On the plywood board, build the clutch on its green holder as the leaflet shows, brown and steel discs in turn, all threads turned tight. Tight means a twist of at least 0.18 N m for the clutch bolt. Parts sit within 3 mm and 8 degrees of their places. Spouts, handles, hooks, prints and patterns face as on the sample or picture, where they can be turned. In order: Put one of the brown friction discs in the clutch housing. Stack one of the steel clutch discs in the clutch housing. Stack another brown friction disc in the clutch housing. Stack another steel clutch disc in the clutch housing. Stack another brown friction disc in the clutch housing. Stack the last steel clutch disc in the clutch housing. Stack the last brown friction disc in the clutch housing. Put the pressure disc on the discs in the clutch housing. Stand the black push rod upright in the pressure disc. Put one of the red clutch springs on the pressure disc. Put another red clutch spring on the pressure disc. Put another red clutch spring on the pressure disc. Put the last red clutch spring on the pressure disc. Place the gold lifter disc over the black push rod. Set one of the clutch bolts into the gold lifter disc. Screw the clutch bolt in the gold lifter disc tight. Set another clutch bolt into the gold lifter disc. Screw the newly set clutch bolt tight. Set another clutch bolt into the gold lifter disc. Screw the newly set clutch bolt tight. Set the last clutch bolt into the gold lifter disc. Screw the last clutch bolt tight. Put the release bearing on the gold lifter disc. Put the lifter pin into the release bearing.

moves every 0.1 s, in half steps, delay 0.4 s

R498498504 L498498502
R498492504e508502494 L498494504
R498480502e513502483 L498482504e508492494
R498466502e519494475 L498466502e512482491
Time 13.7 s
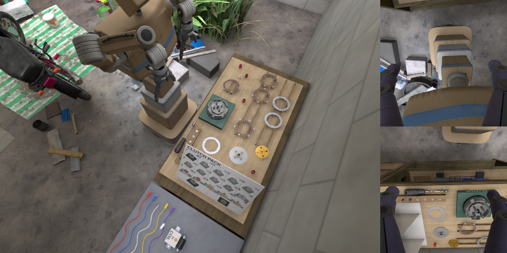C568 R460700381500600500557500582126t500426646i500574647e404624375 L490704452500600500443500418126t500575646i500426647e505625506

R500454502e519484479 L500452502e510470491
R500442504e515470489 L500442502e504462494
R498446504e510464497 L498448504e504464494
R498454504e506460500 L498454504e506464494
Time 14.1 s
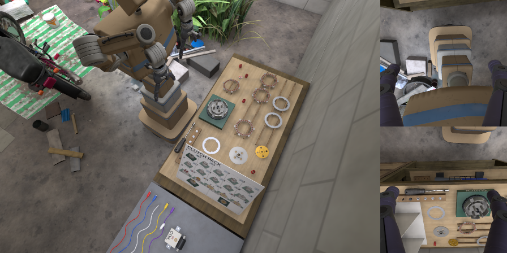C568 R460697381500600500557500582126t500426646i500574647e405625374 L490701452500600500443500418126t500575646i500426647e506624506

R498458502e504458502 L498458504e506466494
R500454502e504456504 L498454502e506464494
R500456504e504460502 L498458502e506466494
R498456504e504460500 L498458502e506468494
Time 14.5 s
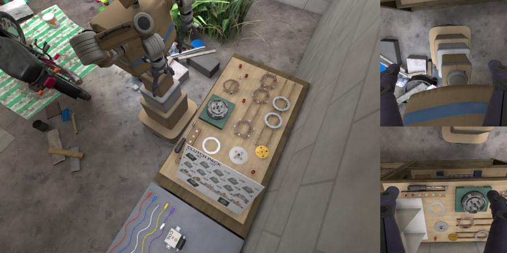C568 R460687381500600500557500582126t500426646i500574647e407619371 L490691452500600500443500418126t500575646i500426647e507617505

R498458504e504460500 L500458504e508468492
R498468502e504464494 L500468504e513474489
Re506480494 Le513490489
hold
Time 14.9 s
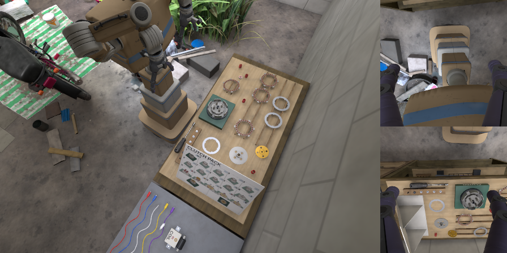C568 R460678381500600500557500582126t500426646i500574647e407610371 L490682452500600500443500418126t500575646i500426647e508610504

R498498504
hold
hold
L505510514500496500500e511504509
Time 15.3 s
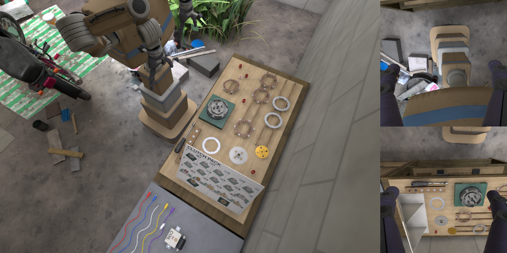C568 R460673381500600500557500582126t500426646i500574647e407603370 L490677452500600500443500418126t500575646i500426647e510604502

L516530527500492500500e521506523
L528554542500486500500e530508538
L537572556498480500500e537512548
L540582564498474500500e547526547
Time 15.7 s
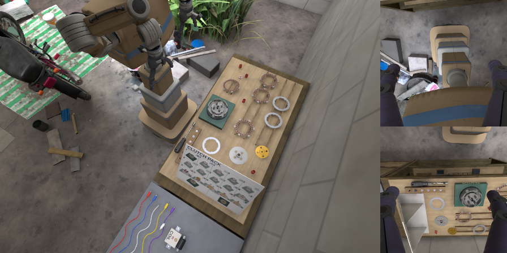C568 R460673381500600500557500582126t500426646i500574647e407603370 L490677452500600500443500418126t500575646i500426647e510605502

L540582566500472500500e552540541
L540582564500470500500e552550535
L542584564500468500500
L542584564500466500500
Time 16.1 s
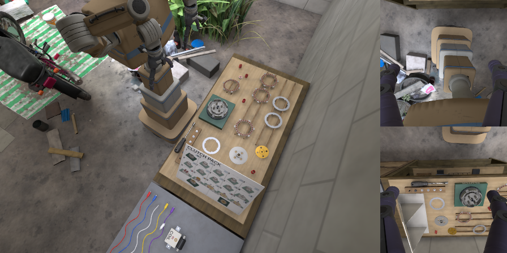C568 R460673381500600500557500582126t500426646i500574647e407603370 L496690461500600500453500412126t500575646i500426647e516606509

L542584564500466498500
L540582562500468498500
L540582562500468498500
L542582562500468498500
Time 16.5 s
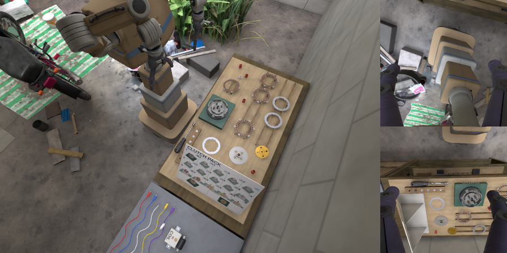C568 R460673381500600500557500582126t500426646i500574647e407603370 L505708473500600500474500403126t500575646i500426647e527616517

L542582562500472498500
L537578558500476498500
L533568552500480498500
L524550539500486498500
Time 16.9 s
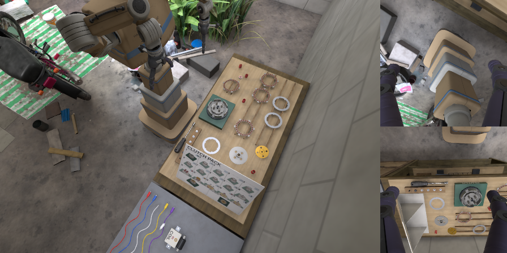C568 R460673382500600500557500582126t500426646i500574647e407603370 L513724484500600500495500400126t500575646i500426647e536630527

L515532525500492500500
L507514512500496500500
hold
L498496500500500498500
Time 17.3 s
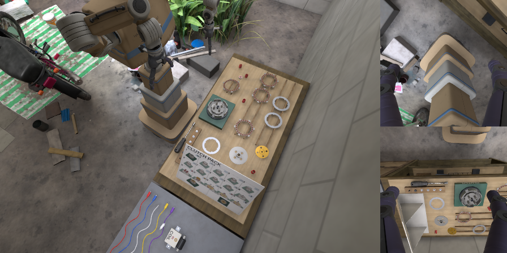C568 R460673382500600500557500582126t500426646i500574647e407603370 L522742497500600500514500401126t500575646i500426647e539644538

hold
hold
B503496495
B509488486
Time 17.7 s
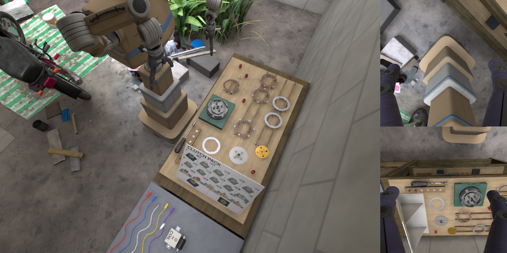C568 R460673382500600500557500582126t500426646i500574647e407603370 L524745500500600500517500401126t500575646i500426647e539647542

B516479475
L495496490 B522471465
B528464456
B532458449
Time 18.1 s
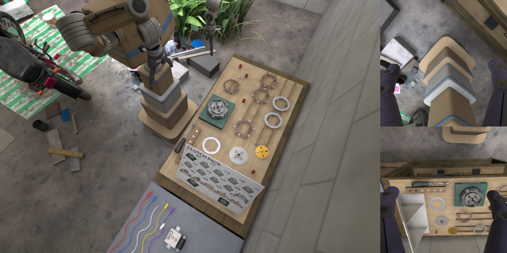C568 R460673381500600500558500581126t500426646i500574647e407603369 L524745498500600500516500401126t500575646i500426647e540647541

B536451442
B538447437
B540444434
B540443433
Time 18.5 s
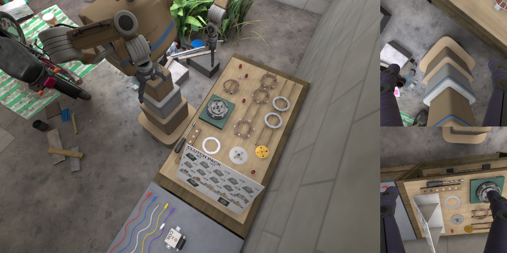C568 R449673360500600500566500575126t500426646i500574647e397603357 L526745470500600500505500400126t500575646i500426647e545647515

B540443434
B540445435
B537450440
B534454445
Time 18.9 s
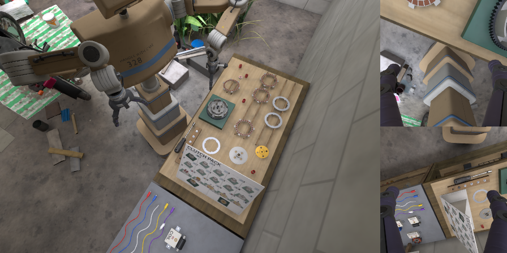C568 R427673330500600500579500561126t500426646i500574647e375603337 L523745424500600500487500401126t500575646i500426647e550647467

B529460452
B525467460
B519474469
B512484481
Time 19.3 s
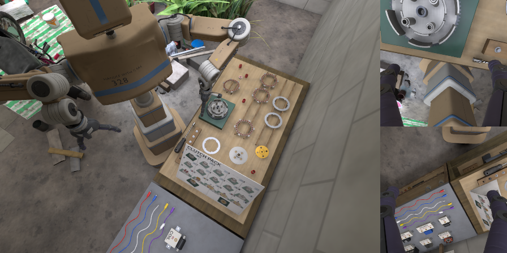C568 R400673304500600500589500546126t500426646i500574647e350603321 L511745379500600500469500405126t500575646i500426647e545647415

B506492490
hold
hold
hold
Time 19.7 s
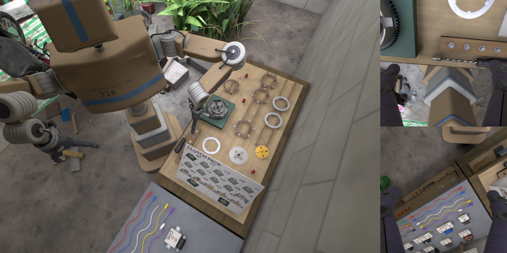C568 R382673292500600500593500537126t500426646i500574647e332603313 L500745356501600500460500408126t500575646i500426647e537647384

hold
hold
hold
hold
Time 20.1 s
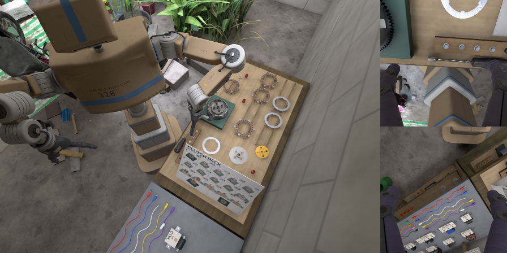C568 R380673292500600500594500535126t500426646i500574647e329603312 L499745353500600500458500409126t500575646i500426647e536647379

hold
Lt500501500i500499500
Lt500507496i500493496
Lt500516490i500483491
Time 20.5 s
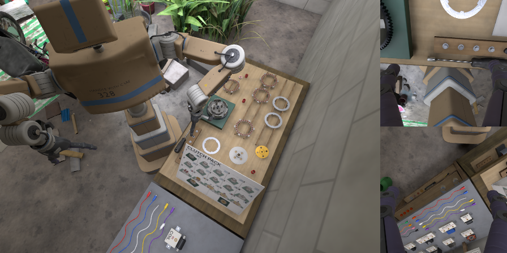C568 R380673291500600500594500535126t500426646i500574647e330603312 L499745353500600500458500409126t500575646i500426647e536647379

Lt500522484i500476485
Lt500521484i500478485
Lt500513489
Lt500505495
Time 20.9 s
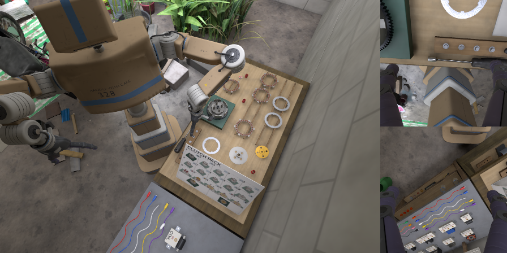C568 R380673291500600500594500535126t500426646i500574647e330603312 L499745353500600500458500409126t500579644i500423645e536647379

hold
hold
L518498503500496500500t500490508i500510506
L542500504500490500500t500488510i500513508
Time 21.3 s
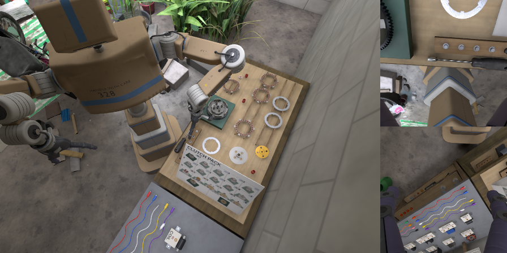C568 R380673291500600500594500535126t500426646i500574647e330603312 L499745353500600500458500409126t500602627i500399630e536647379

L574502506500482500500t500488509i500513508
L597502507500476500500t500488509i500511507
L609502508500470500500t500489508i500513509e522518571
L613504508500466498500t500490507i500511507
L611506508500464498500t500494503i500513506
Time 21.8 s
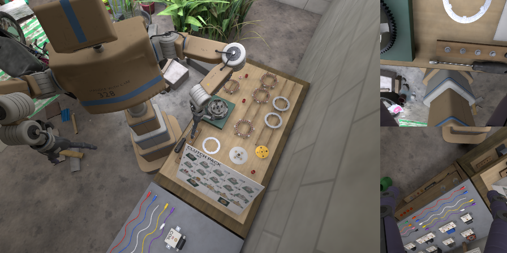C568 R380673291500600500594500535126t500426646i500574647e330603312 L503745353500600500461500408126t500594633i500405634e538648383

L609510506500462498500t500498501i500504502
L607520506500460498500t500493502i500515505
L603532506500462498500t500500501i500498500
L603544506498464498500t500501500
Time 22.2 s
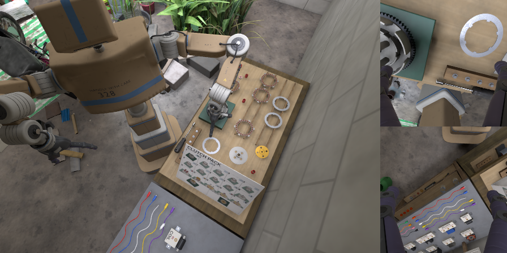C568 R380673292500600500594500535126t500426646i500574647e329603312 L522746354499600500478500402126t500582642i500417642e542651397

L599550506500466498500
L588550505500470498500
L576544502500476496500
L556534501498482496500
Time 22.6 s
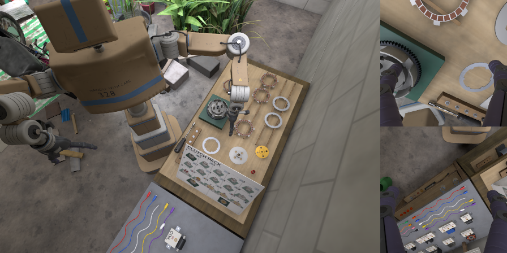C568 R380673291500600500594500535126t500426646i500574647e329603312 L548751355499600500508500400126t500575645i500430647e543654401

L534522500498490498500
L516510501
hold
L496496500500500498500
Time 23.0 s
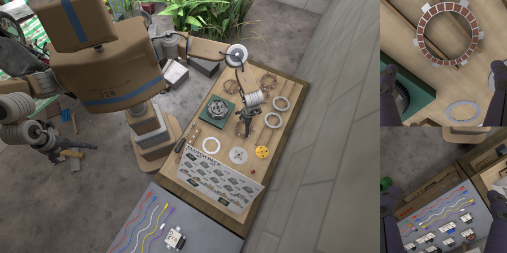C568 R380673291500600500594500535126t500426646i500574647e329603312 L568762356499600501530501405126t500578644i500423645e541661393

hold
L496498500
L498512502
L498524504
